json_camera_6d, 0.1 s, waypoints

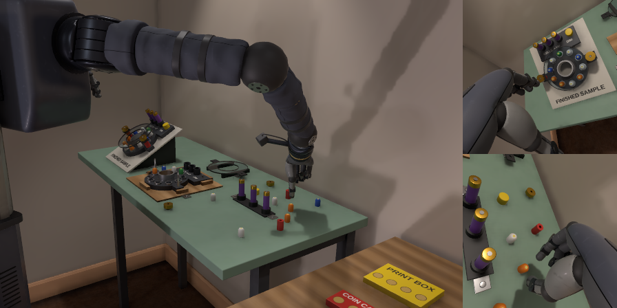R 173 104 1245, -2 96 29, 13 -28 95, 15, tips 15 26 124, 15 68 125, 7 43 74, -10 40 66, -22 39 59. L -520 -203 1533, -1 96 29, -66 22 -72, 96, tips 15 12 123, 21 -106 124, 4 -106 125, -13 -107 122, -28 -104 102. Base. Camera 526, 1 -96 -29
{"right": {"position": [0.173, 0.104, 1.245], "rotation": [-0.992, -0.051, 0.118, 0.127, -0.281, 0.951], "gripper": 0.015, "thumb": [0.015, 0.026, 0.124], "index": [0.015, 0.068, 0.125], "middle": [0.007, 0.043, 0.074], "ring": [-0.010, 0.040, 0.066], "little": [-0.022, 0.039, 0.059]}, "left": {"position": [-0.520, -0.203, 1.533], "rotation": [0.755, 0.197, -0.626, -0.656, 0.217, -0.723], "gripper": 0.096, "thumb": [0.015, 0.012, 0.123], "index": [0.021, -0.106, 0.124], "middle": [0.004, -0.106, 0.125], "ring": [-0.013, -0.107, 0.122], "little": [-0.028, -0.104, 0.102]}, "base": [0.000, 0.000, 0.000]}

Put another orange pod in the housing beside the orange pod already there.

{"right": {"position": [0.179, 0.117, 1.245], "rotation": [-0.994, -0.041, 0.099, 0.107, -0.289, 0.951], "gripper": 0.014, "thumb": [0.015, 0.026, 0.124], "index": [0.015, 0.067, 0.125], "middle": [0.006, 0.043, 0.074], "ring": [-0.010, 0.040, 0.065], "little": [-0.021, 0.039, 0.058]}, "left": {"position": [-0.520, -0.204, 1.532], "rotation": [0.755, 0.197, -0.626, -0.656, 0.217, -0.723], "gripper": 0.096, "thumb": [0.015, 0.012, 0.123], "index": [0.021, -0.106, 0.124], "middle": [0.004, -0.106, 0.125], "ring": [-0.013, -0.107, 0.122], "little": [-0.028, -0.104, 0.102]}, "base": [0.000, 0.000, 0.000]}
